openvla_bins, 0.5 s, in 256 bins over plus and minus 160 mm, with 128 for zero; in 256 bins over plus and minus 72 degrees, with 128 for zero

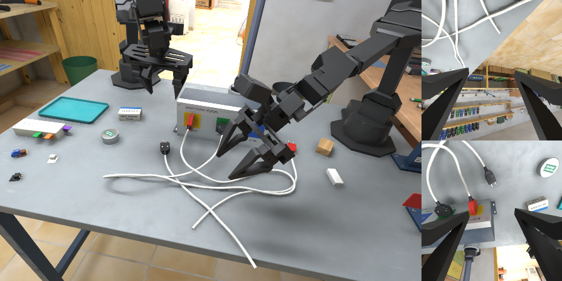R -119 -124 584, -2 62 79, -96 -23 16, 66. L 30 42 442, -74 65 17, 30 55 -78, 66. Camera 1278, 8 -78 -62

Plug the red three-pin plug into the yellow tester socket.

done
